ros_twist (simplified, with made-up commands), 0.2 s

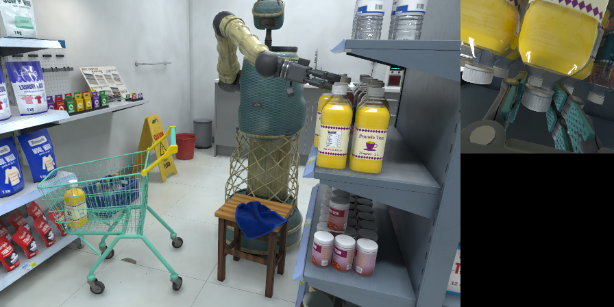R 807 452 1112, -6 98 -21, -100 -6 0, 40. Base. Camera 1953 558 1195, -89 -36 -29, -38 92 2

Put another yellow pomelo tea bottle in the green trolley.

twist: {linear: {x: 0.015, y: -0.216, z: 0.006}, angular: {x: 0.00, y: 0.00, z: 0.00}}
gripper: {position: 0.030}
cmd_vel: {linear: {x: 0.000, y: 0.000}, angular: {z: 0.00}}
